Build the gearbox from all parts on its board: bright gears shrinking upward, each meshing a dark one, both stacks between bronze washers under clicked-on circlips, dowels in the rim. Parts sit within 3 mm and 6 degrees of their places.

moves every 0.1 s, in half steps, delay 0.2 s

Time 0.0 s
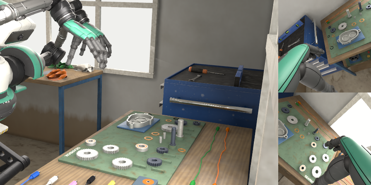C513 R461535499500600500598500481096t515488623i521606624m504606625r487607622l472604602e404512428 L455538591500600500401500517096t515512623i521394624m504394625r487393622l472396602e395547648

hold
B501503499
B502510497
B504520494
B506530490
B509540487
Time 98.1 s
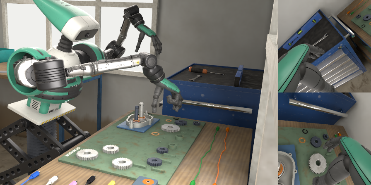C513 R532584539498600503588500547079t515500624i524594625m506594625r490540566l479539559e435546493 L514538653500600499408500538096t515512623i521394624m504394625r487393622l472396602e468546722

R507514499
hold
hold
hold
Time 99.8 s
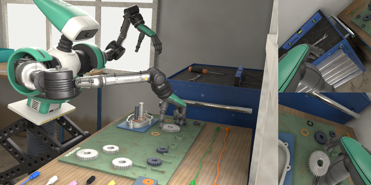C513 R537597538499600499582501558079t515500624i524594625m506594625r490540566l479539559e440553496 L514538653500600499408500538096t515512623i521394624m504394625r487393622l472396602e468547722

R499510499t500503500i500497500m500497500
R499506499t500508500i500491500m500492500
R499504499t500512500i500488500m500487500
Rt500511500i500495500
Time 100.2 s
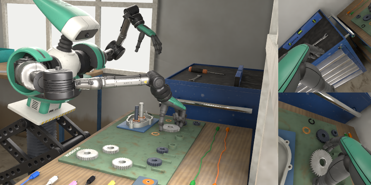C513 R537600538500600499582500558078t515500624i524593625m507594625r490540566l479539559e439553496 L513538653500600499408500538096t515512623i521394624m504394625r487393622l472396602e467546722

Rt500499500i500499500m500495500
Rt500505500i500497500m500498500
Rt501514500i499493500m500494500r500500497l500500498
Rt501524498i499488499m499490499
R499500499t501525498m499489499r500500497l501500497
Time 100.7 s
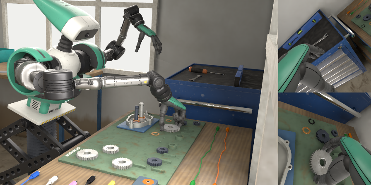C513 R537600538500600499582500558065t515506624i524586625m507586625r490540566l479539559e439554496 L514538653500600499408500538096t515512623i521394624m504394625r487393622l472396602e467546722

R499492499t501524497i499487499m500487498r500500497
R499478499i499486499r500500497l501501498
R494460503500502500500r500500497l500500498
R477438511500508500500r500500497l500500498
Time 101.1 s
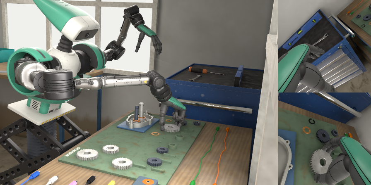C513 R537599538499600499582501558062t515508625i524585625m506585625r490540562l479539556e439553496 L514538653500600500408500538096t515512623i521394624m504394625r487393622l472396602e467546722

R459424518500514500500e469458482
R442416526500524500500t502525497r500501497l500501498e455450477
R430418528500532500500e451448478
R430424531500532500500
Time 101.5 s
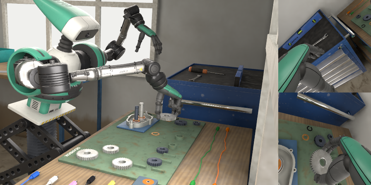C513 R531587540500600499585501552062t515508624i524585625m506585625r491540559l479540553e436548494 L514538653500600499408500538096t515512623i521394624m504394625r487393622l472396602e467546722

R437432527500528500500r499501499l500501499
R453448520501518501500
R469462514501510501500
R484480507r500501499l500501499
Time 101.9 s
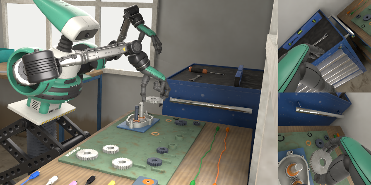C513 R518572546501600500594500533062t515508624i524585625m506585625r490542557l478541552e427539490 L514538653500600499408500538096t515512623i521394624m504394625r487393622l472396602e467546722

R494492503500502500500
hold
hold
R488502511
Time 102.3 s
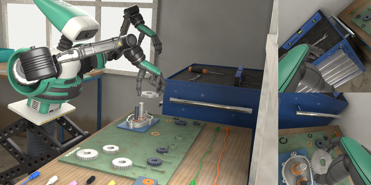C513 R515569547500600500595500530062t515508624i524585625m506585625r490542556l478542551e425537490 L514538653500600499408500538096t515512623i521394624m504394625r487393622l472396602e467546722

R476508521
R468516528
R470524526e490500496
R478532518e493504496
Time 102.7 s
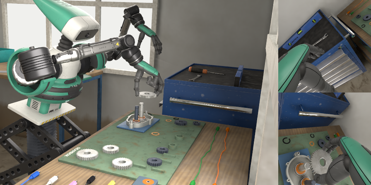C513 R512570550500600500596500530062t515508624i524585625m506585625r490542556l478542551e425537489 L514538653500600499408500538096t515512623i521394624m504394625r487393622l472396602e467546722

R489534508e494504497
R496530501e500512497
R499518501e499504499
R499514501e501508499
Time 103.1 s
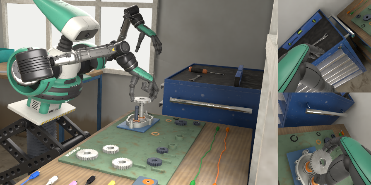C513 R509577553500600500595500530062t515508624i524585625m506585625r490542556l478542551e423538488 L514538653500600499408500538096t515512623i521394624m504394625r487393622l472396602e467546722

R500512500e497504497
R500524500
R500532500
R500540500
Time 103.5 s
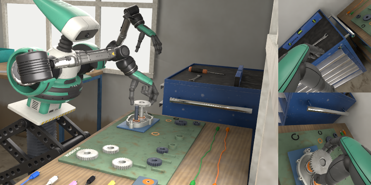C513 R509581553500600500595500530062t515508624i524585625m506585625r490542556l478542551e423540488 L514538653500600499408500538096t515512623i521394624m504394625r487393622l472396602e467546722

R499540499
R500534500
R499528501t500519499i499490500m500491499
R499518501t500506500i500497500m500497500
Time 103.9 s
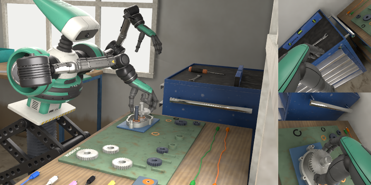C513 R509589553500600500595500530062t516508624i524585625m506585625r490542556l478542551e423543487 L514538653500600499408500538096t515512623i521394624m504394625r487393622l472396602e467546722

R500510500t500499500i500501500m500501500
Rt500499500i500501500m500501500
Rt500499500i500502500m500502500
Rt500499500i500503500m500502500
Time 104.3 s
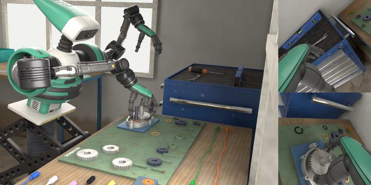C513 R509592553501600500595500530065t515505624i524586625m507586625r490542556l478542551e423544487 L514538653500600499408500538096t515512623i521394624m504394625r487393622l472396602e467546722

Rt500496500i500505500m500505500r500499502l500499501
Rr500497503l501497503
Rt500498500r500499505l500499504
R499490501i499501500r500499504l501498504
R499472501l501499505
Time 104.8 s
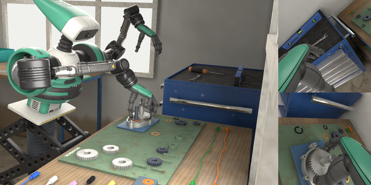C513 R509592553500600500595500530074t515502624i524591625m507591625r490541558l478541552e423544487 L514538653500600499408500538096t515512623i521394624m504394625r487393622l472396602e467546722

R500456500r500501504
R499448499r500501504e499478504
R500444500t500506500i500495500m500494500r500500504l500500502e500474506
R501442499t500511500i500489500m500489500e501474507
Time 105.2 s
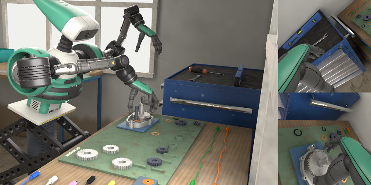C513 R509588553500600500595500530075t515501624i523592625m507592625r490540562l479539558e423543487 L514538653500600499408500538096t515512623i521394624m504394625r487393622l472396602e467546722

R511448500500504500500t500512500i500488500m500488500
R527460502500508500500t500511500i500489500m500488500
R548478504500516500500t500510500i500495500m500495500
R571496504500524500500t500503500i500495500m500495500
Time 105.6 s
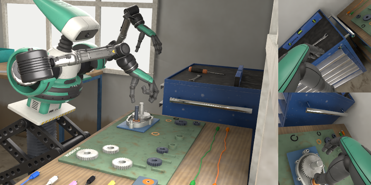C513 R509577553501600500596499529055t515511625i523582625m507581625r490540566l479539560e423538489 L514538653500600500408500538096t515512623i521394624m504394625r487393622l472396602e467546722

R582510504500532500500t500502500i500496500m500497500
R582520504500538500500i500498500m500499500e560488545
R579526504500540500500t500511498i500495499m500495499r500500498l500500498e560488551
R576528504500540500500t500501500i500499500m500499500r500500499l501500500
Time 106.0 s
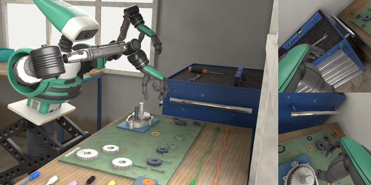C513 R522575554500600500599500514040t515518625i523574626m507574625r490540566l479539560e433536495 L514538653500600500408500538096t515512623i521394624m504394625r487393622l472396602e467546722

R573530504500540500500t500509498i500494499m500495499r500500499l500500499
R573532504500540500500t499497501i500501501m500501501r500500501l500500501
R576532504499540499500i500502500
R579534504499540499500
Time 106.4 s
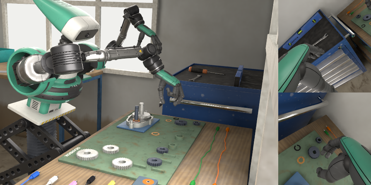C513 R538580555499600501599501486031t515524624i523570625m506571625r490540565l479539559e446535506 L514538653500600500408500538096t515512623i521394624m504394625r487393622l472396602e467546722

R581536503500538500500t500498500m500501500
R582536504500534500500e555524597
R571530504499526499500
R555520502499518499500
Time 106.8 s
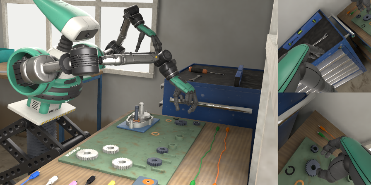C513 R554586555499600501591501460035t515522625i523572625m507572626r490540566l478539560e458538521 L514538653500600500408500538096t515512623i521394624m504394625r487393622l472396602e467546722

R534512501499510499500
R516506499
hold
hold
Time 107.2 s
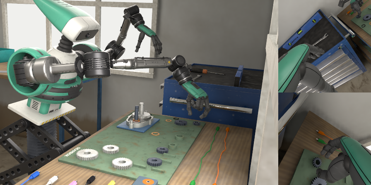C513 R565591556498600501585502447036t515521624i523572625m507572625r490540566l478539560e465543537 L514538653500600500408500538096t515512623i521394624m504394625r487393622l472396602e467546722

hold
R500514497e500518494
R500528494e502530490
R499534496e502530490
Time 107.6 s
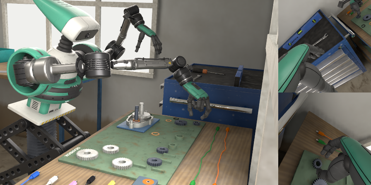C513 R566591556499600501585501447036t515521624i523572625m507572625r490540566l478539560e465544538 L514538653500600500408500538096t515512623i521394624m504394625r487393622l472396602e467546722

R499528499e502524493
R500520500e500518497
R499520501e501518499
R500514500
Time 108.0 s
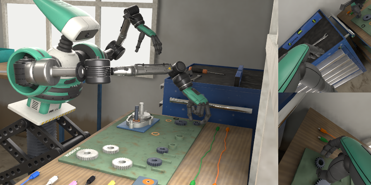C513 R566597555499600500585501447036t515521624i523572625m507572625r490540566l478539560e465549536 L514538653500600500408500538096t515512623i521394624m504394625r487393622l472396602e467546722

R499512501t500503500i500498500m500497500
Rt500509500i500493500m500491500
R499510501t500512500i500489500m500489500
Rt501513500i500489500m500490500
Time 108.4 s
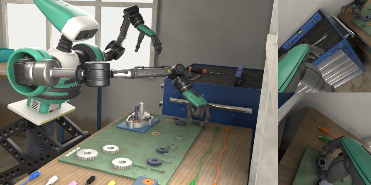C513 R566599555500600500585500447036t515521624i523572625m506572625r490540566l478539560e465551536 L513538653500600499408500538096t515512623i521394624m504394625r487393622l472396602e467546722

Rt501508499i500495500m500495500
Ri500499499m500499499
Rt502514496i499497499m500497498r500500498l500501498
R501508496t503522494i499494498m499494497r500500497l501500497
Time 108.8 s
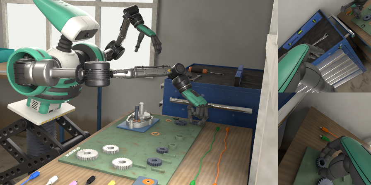C513 R565599556499600501585501447022t514525626i524563626m507561626r490540566l478539560e465551536 L513538653500600499408500538096t515512623i521394624m504394625r487393622l472396602e467546722

R503502497t503523493i499492498m499492497r500500497l501501497
R501494496i499491498m499491497r500500497l501501497
R499480499t502521494i498491497r500500497
R492468497t502519494i498489496m500491496r500500497l500500498
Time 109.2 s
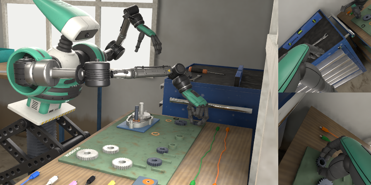C513 R566599555499600501585501447019t514528625i524563625m506561625r490540563l479540556e465551536 L513538653500600499408500538096t515512623i521394624m504394625r487393622l472396602e467546722

R472458494t501516496i498490497m500492497r500500497l500500498
R451454486500502500500t501514496i499492497m500494497l500500498
R427452479t501515496r500501497l500501498
R410452476500502500500t501517495i498491497m500493497l500501498e452466410
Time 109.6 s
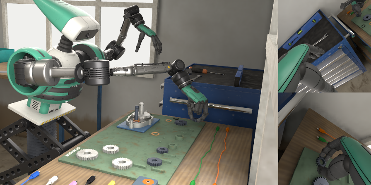C513 R564594555499600500585501447019t515528624i524563625m506561625r490540560l479540554e464548532 L514538653500600499408500538096t515512623i521394624m504394625r487393622l472396602e467546722

R399454473500502500500t501519494i498490497m500492496e444468410
R396458473499504501500t501520494m500491496r499501499l500501499e439470420
R393466473
R393466473500502503500r499501499
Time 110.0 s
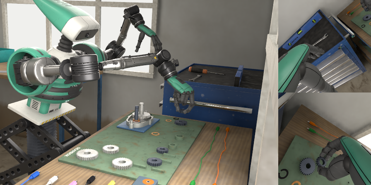C513 R547584550501600500584500446019t514528624i524563625m506561625r491541557l478541551e455542515 L514538653500600499408500538096t515512623i521394624m504394625r487393622l472396602e467546722

R392470471501502501500
R393472470501504501500
R399478473500504503500e432492449
R411482477e440492461
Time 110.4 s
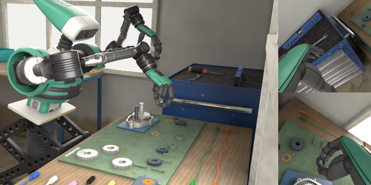C513 R526578545501600500583499444019t514528624i524563625m506561625r490542556l478542551e442539500 L514538653500600499408500538096t515512623i521394624m504394625r487393622l472396602e468547722

R431490483e451492472
R452494488e465498481
R475498494
Rt501514497i499492498m500494498r500501500
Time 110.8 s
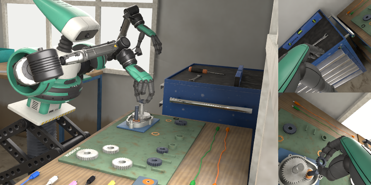C513 R508574540501600500582500443019t514528624i524563625m506561625r490542556l478542551e429538492 L514538653500600499408500538096t515512623i521394624m504394625r487393622l472396602e467546722

hold
hold
R497500503500494500500
R496502507500488500500
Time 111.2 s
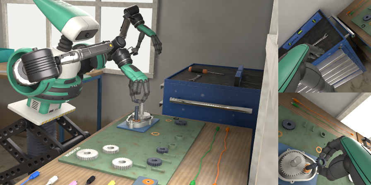C513 R504574539500600500582500443020t514528625i524563625m506561625r490543556l478542551e427538490 L514538653500600499408500538096t515512623i521394624m504394625r487393622l472396602e467546722

R496506510500486500500
R496512510500486500500
R497516506
R499520504
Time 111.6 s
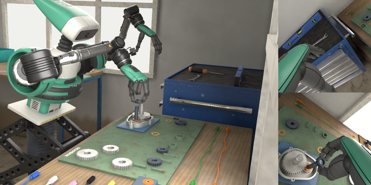C513 R504575540500600500585500448020t514528625i524563625m506561625r490543556l478542551e426539490 L514538653500600499408500538096t515512623i521394624m504394625r487393622l472396602e467546722

R500518500
R500518500
R500524500
R500534500
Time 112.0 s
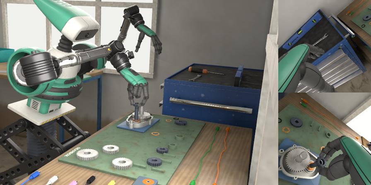C513 R504579541500600500587500451020t514528625i524563625m506561625r490543556l478542551e426541489 L514538653500600499408500538096t515512623i521394624m504394625r487393622l472396602e467546722

R500540500
R497544500
R497540500
R499532501t501511497i499494498m500495498e499504499
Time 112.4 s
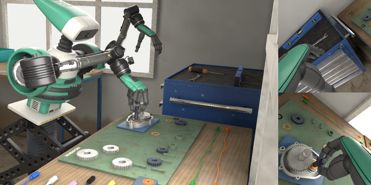C513 R504585541500600500587500451020t514528625i524563625m506561625r490543556l478542551e426543489 L514538653500600499408500538096t515512623i521394624m504394625r487393622l472396602e467546722

R500518500t500504499i500498499m500498499e499502499
R500508500t500499500i500501500m500501500e500502500
R500504500t500499500i500502500
Rt500499500i500502500m500502500
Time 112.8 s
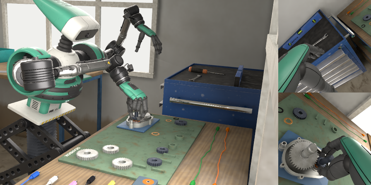C513 R503592541500600500587500451020t514527625i524563625m506562625r490543556l478542551e426545488 L514538653500600499408500538096t515512623i521394624m504394625r487393622l472396602e467546722

Rt500498500i500502500m500503500
Rt500495500i500505500m500507500r500499501l500499501
Rt501497499r500498504l500500503
Rt501499499l500499504
